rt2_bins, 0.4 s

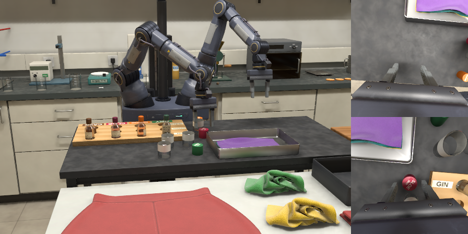R 468 127 59, 13 2 -99, 16 -99 1, 64. L 356 422 156, 17 0 -99, -1 -100 0, 59. Base. Camera 2005 -222 550, -95 14 -28, 15 99 -1

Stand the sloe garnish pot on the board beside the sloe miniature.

0 128 128 110 128 128 128 107 128 128 128 128 128 128 117 128 128 128
